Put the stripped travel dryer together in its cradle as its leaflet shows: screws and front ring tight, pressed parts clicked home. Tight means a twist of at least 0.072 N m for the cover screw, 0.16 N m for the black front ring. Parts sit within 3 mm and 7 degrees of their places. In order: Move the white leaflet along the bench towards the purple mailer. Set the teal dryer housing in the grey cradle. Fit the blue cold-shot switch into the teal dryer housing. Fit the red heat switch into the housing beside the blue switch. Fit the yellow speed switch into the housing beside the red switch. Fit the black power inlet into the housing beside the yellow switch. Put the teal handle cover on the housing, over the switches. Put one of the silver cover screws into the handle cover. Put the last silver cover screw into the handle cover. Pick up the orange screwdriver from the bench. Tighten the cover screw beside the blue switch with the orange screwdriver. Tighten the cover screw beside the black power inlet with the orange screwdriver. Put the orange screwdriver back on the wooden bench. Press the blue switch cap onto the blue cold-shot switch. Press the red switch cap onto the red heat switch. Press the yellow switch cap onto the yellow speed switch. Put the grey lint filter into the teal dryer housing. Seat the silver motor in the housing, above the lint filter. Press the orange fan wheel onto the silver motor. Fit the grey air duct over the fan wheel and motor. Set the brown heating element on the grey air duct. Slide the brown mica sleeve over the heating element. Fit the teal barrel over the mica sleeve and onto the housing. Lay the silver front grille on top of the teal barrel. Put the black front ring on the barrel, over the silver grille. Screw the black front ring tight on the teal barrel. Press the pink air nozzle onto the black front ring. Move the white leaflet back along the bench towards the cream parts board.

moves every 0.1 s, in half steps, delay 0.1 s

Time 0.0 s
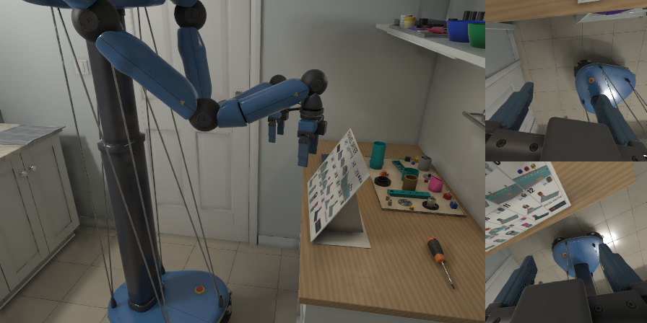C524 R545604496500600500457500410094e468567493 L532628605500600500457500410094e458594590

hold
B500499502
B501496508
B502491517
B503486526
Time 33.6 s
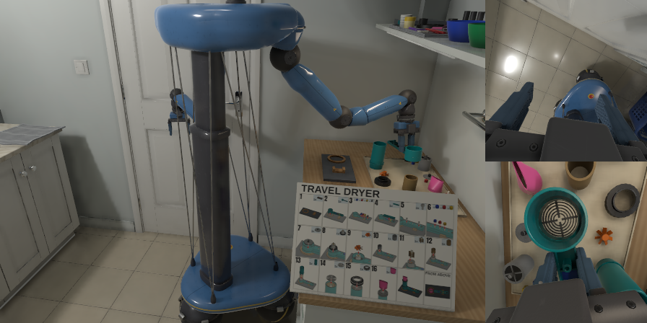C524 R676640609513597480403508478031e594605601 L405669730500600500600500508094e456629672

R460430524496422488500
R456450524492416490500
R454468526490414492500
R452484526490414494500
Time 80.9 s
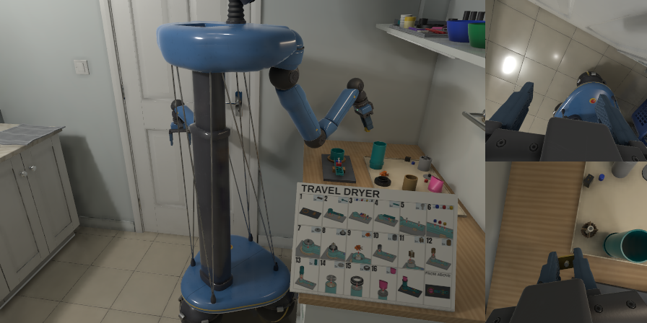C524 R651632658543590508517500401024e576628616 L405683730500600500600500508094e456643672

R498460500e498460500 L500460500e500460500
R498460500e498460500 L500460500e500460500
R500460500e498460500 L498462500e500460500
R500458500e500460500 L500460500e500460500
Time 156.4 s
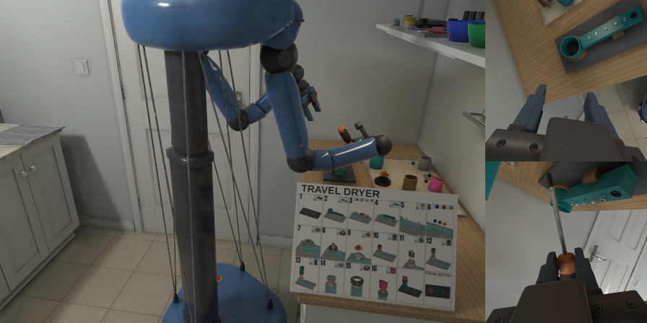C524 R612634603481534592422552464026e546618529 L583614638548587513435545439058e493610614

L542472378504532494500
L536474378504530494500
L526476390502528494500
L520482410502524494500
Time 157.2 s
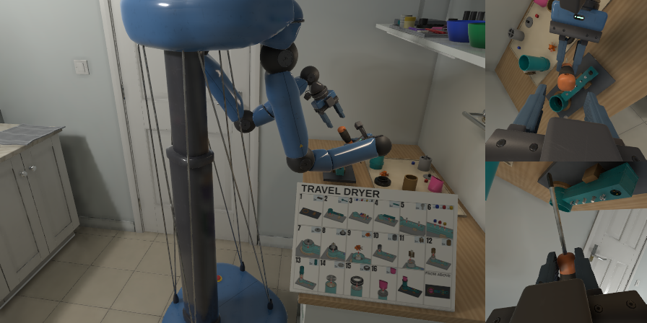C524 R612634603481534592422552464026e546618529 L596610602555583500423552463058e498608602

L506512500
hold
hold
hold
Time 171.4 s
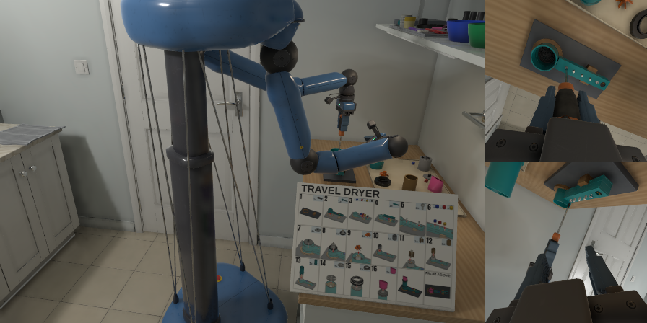C524 R616626583481534592423553464056e548618524 L609627629500600500531500405032e531571616

L498498502500386500500
L498498500500386500500
L498498500500386500500
L498500498500388500500
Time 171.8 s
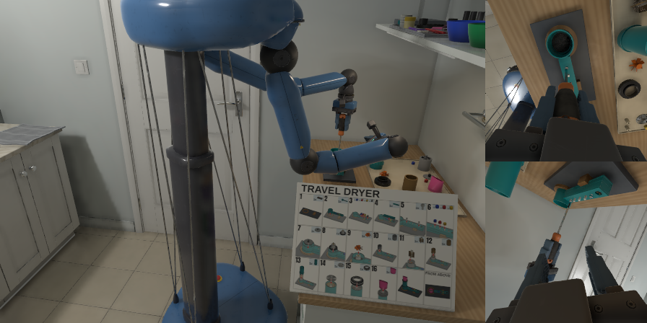C524 R616626583481534592423553464056e548618524 L609627630500600500588500453032e531571616

L498498498500388500500
L498498498500388500500
L498500500502396500500
L498508500502434500500
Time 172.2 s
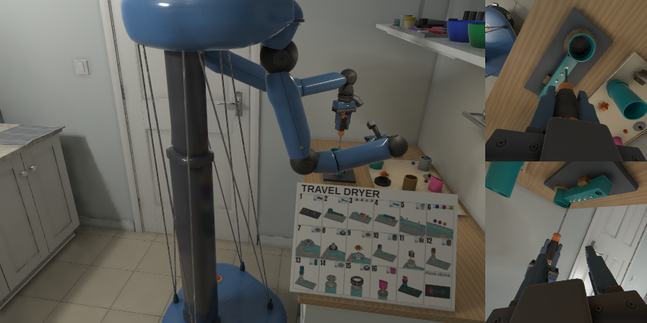C524 R616626583481534592423553464056e548618524 L609627629500600500593500536032e530572616

L500514500
L500510500
L498502500500500500500
hold
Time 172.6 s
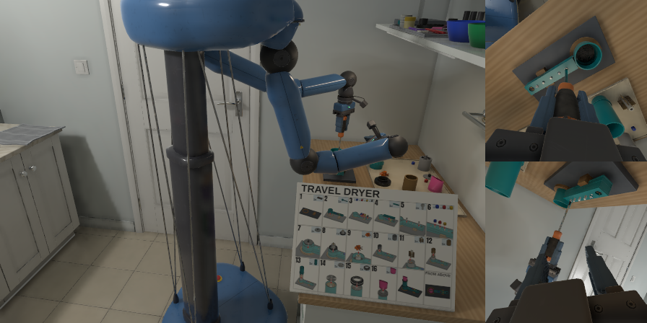C524 R616626583481534592423553464056e548618524 L609629629500600500579500561032e530572616

hold
hold
hold
L500502500500548500500
L500502500500598500500
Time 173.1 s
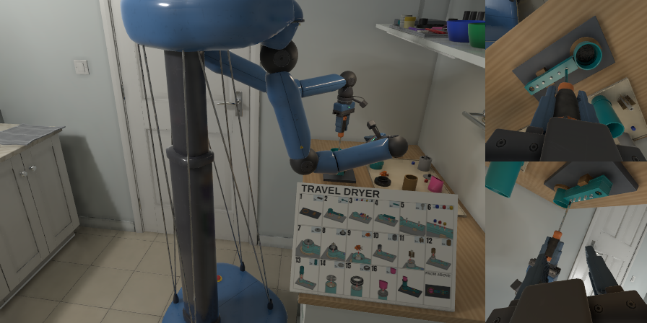C524 R616626583481534592423553464056e548618524 L609629629500600500587500549032e530573616

L500502500500614500500
L502502500500616500500
L502502500500616502500
L502502500500614500500
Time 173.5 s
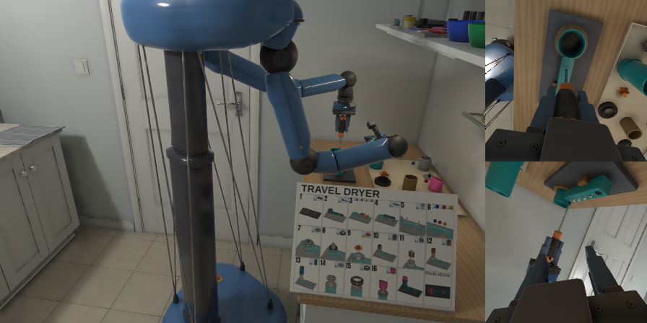C524 R616626583481534592423553464056e548618524 L609629629500600500593500464032e530572616

L500502500500614500500
L500502500500616500500
L500502500500616500500
L500502500500616500500
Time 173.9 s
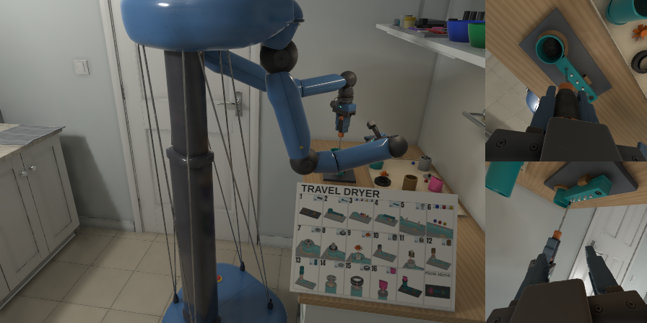C524 R616626583481534592423553464056e548618524 L609629629501600500531500405032e530572616

L500502498500614500500
L500502498502614500500
L500502498502616500500
L500502498500616500500
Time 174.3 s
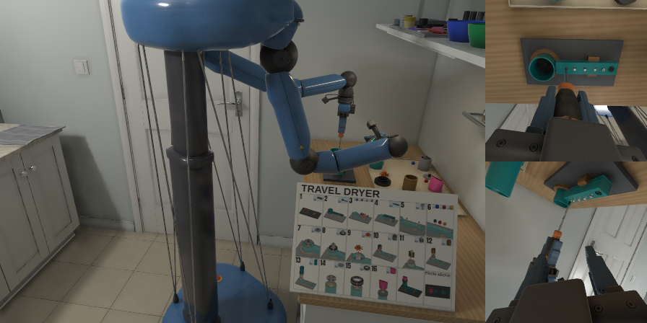C524 R616626583481534592423553464056e548618524 L609629629500600500447500415032e530572616

L500502500500616500500
L500502500500616500500
L500502500500616500500
L498502500500614500500
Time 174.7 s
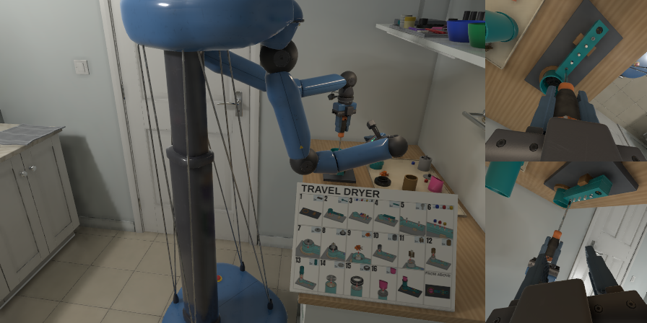C524 R616626583481534592423553464056e548618524 L609629629500600500403500478032e530572616

L498502500500614500500
L498502500500616500500
L498502500500616500500
L498502500500606500500
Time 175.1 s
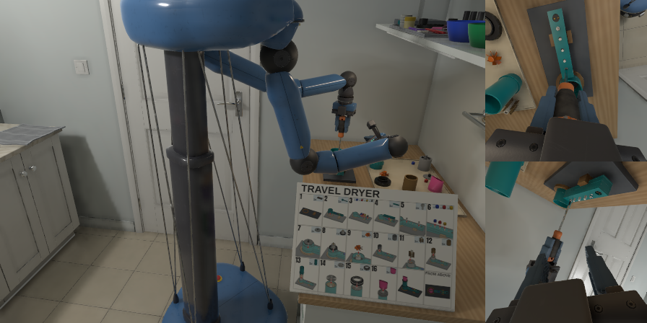C524 R616626583481534592423553464056e548618524 L609629629500600500428500570032e530573616

L500502500500566500500
hold
hold
L500500500500500500500
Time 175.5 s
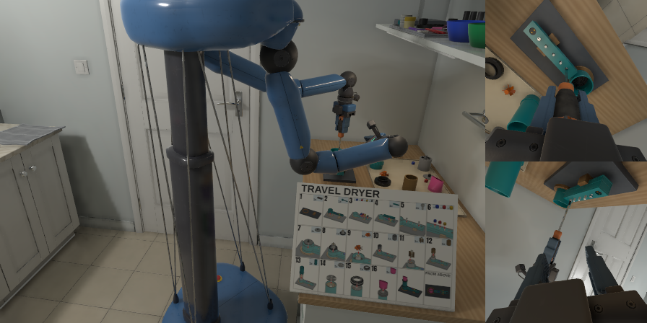C524 R616626583481534592423553464056e548618524 L609629629500600500452500588032e530572616

hold
L500500500500498500500
L500500500500488500500
L500496500500480500500
L500484500500486500500
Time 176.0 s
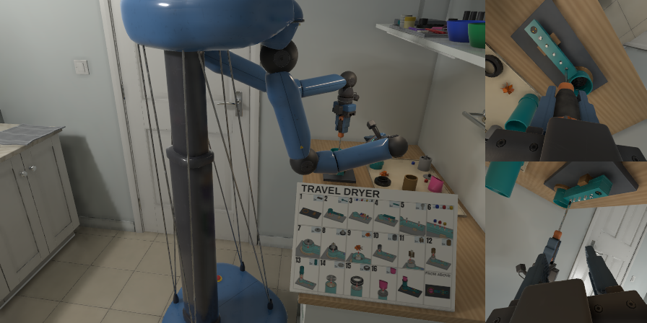C524 R616626583481534592423553464056e548618524 L609629629500600500445500583032e530572616

L500472500500488500500
L500478498500450500500
L500492498500408500500
L500498500500392500500
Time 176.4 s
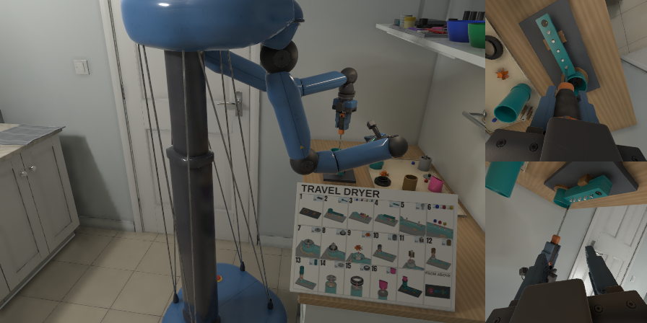C524 R616626583481534592423553464056e548618524 L609625629500600500417500556032e530572616

L502498500500388500500
L502498500500386500500
L500500500500388500500
L500500500500388500500
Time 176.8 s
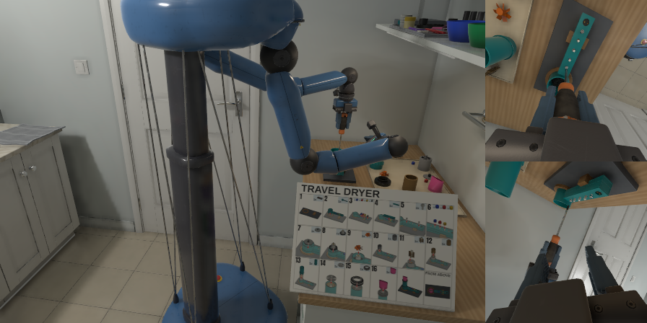C524 R616626583481534592423553464056e548618524 L609625629500600500401500484032e531571616

L500498502500388500500
L500498502500388500500
L500500500500386500500
L500500500500386500500
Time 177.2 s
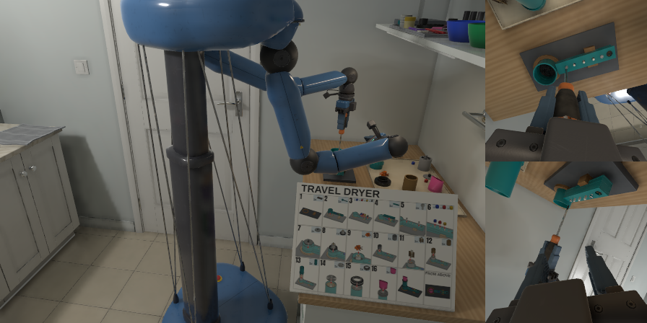C524 R616626583481534592423553464056e548618524 L609625629500600500448500415032e531571616

L500498502500386500500
L498498502500388500500
L498498500500388500500
L498500500500388500500
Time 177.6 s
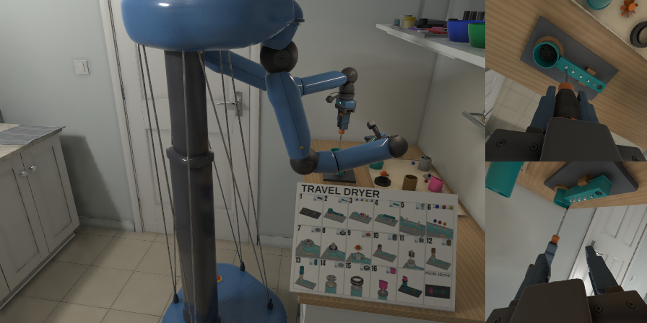C524 R616626583481534592423553464056e548618524 L609625629500600500542500409032e531571616

L498498500500388500500
L498498502500386500500
L498498502500386500500
L498500500500386500500
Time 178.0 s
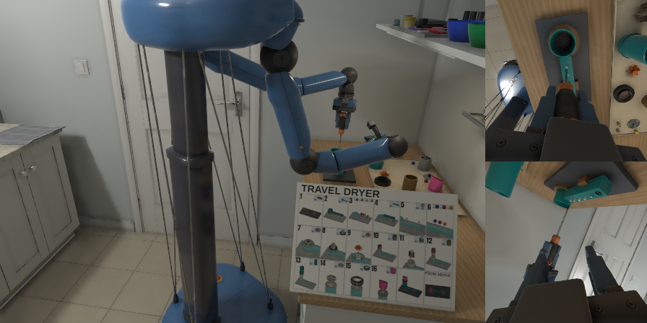C524 R616626583481534592423553464056e548618524 L609625630500600500596500473032e531571616

L498500498500388498500
L498498498500388498500
L498498498500396500500
L498498500500434500500
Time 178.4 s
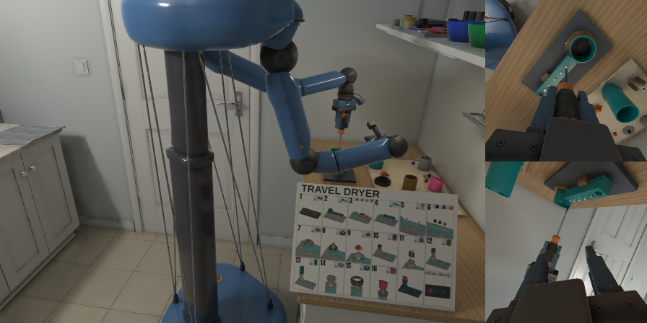C524 R616626583481534592423553464056e548618524 L609625629500600500589500546032e530573616

L500498500
hold
L500500500500500500500
hold
hold
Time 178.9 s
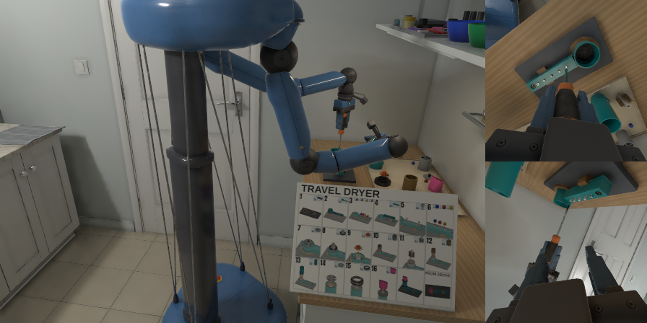C524 R616626583481534592423553464056e548618524 L609625629500600500579500562032e530573616

L500504500
L500510500
L498508500
L498504500
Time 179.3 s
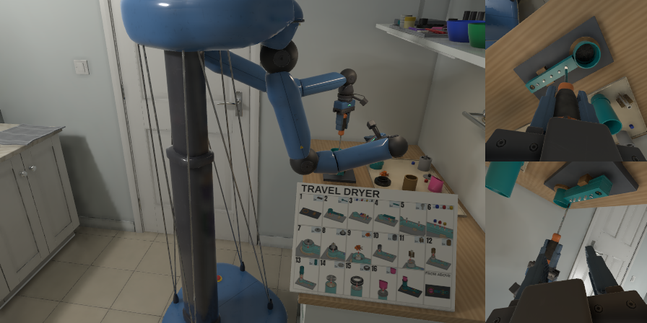C524 R616626583481534592423553464056e548618524 L609627629500600500579500562032e530573616

L500504500
hold
L500502500
L500502500
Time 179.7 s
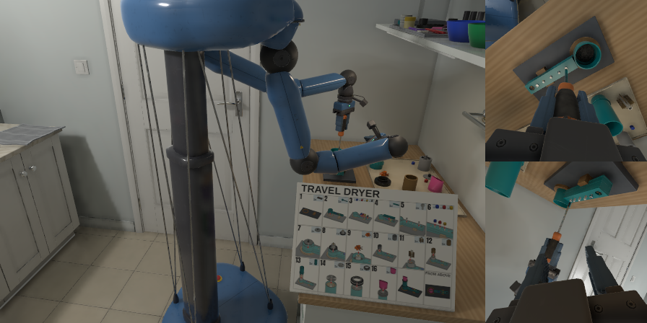C524 R616626583481534592423553464056e548618524 L609628629500600500579500562032e530573616

L498504500
L498506500500508500500
L500506500500548500500
L500502500500592500500
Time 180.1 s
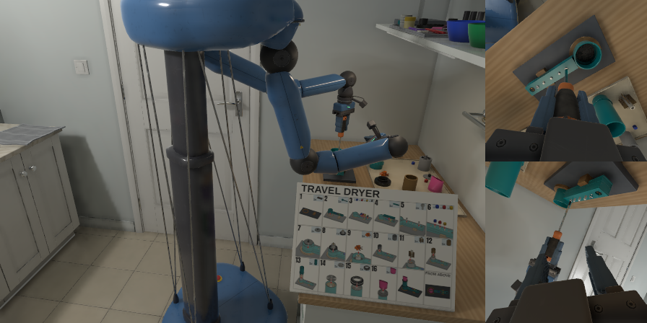C524 R616626583481534592423553464056e548618524 L609629630500600500588500548032e530573616

L500502500500612500500
L500502500500614500500
L502502500500614502500
L502502500500616502500
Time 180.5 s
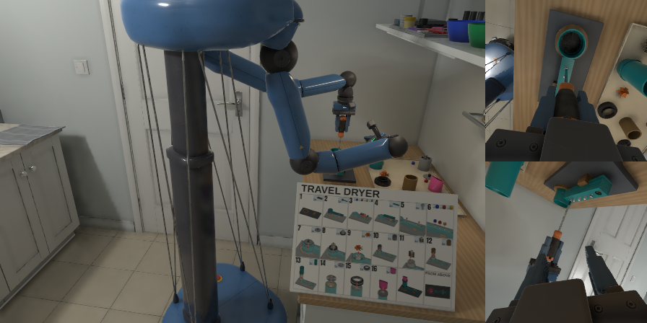C524 R616626583481534592423553464056e548618524 L609629630500600500597500476032e530573616

L500502500500616500500
L500502500500616500500
L500502500500614500500
L500502498500614500500
